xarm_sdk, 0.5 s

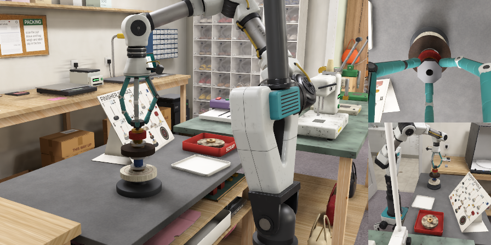R 461 50 231, 0 0 -100, 34 94 0, 40, tips 0 -24 199, 21 14 199, -27 15 199. Base. Camera -404 931 519, 60 -77 -23, -79 -61 0
arm.set_servo_cartesian([461.0, 49.9, 230.8, 179.9, 0.0, 159.9])
arm.set_gripper_position(196)
arm.move_thumb(0.0, -24.4, 198.6)
arm.move_index(20.5, 13.6, 198.5)
arm.move_middle(-27.1, 14.7, 199.3)
base.move(0.0, 0.0, 0.0)

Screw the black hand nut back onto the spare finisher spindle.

arm.set_servo_cartesian([464.9, 51.7, 231.2, 179.8, -0.1, 191.5])
arm.set_gripper_position(258)
arm.move_thumb(0.0, -34.0, 198.9)
arm.move_index(27.9, 16.4, 199.6)
arm.move_middle(-28.7, 16.6, 199.4)
base.move(0.0, -0.1, 0.0)
